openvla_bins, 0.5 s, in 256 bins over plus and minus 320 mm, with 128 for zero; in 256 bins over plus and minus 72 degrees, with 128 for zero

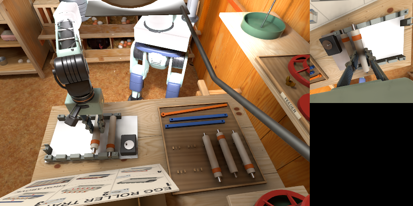R -213 91 671, -4 62 78, -100 2 -7, 24. Base. Camera 662, 4 -62 -78

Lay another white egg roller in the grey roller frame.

128 129 129 128 128 128 36 128 128 128
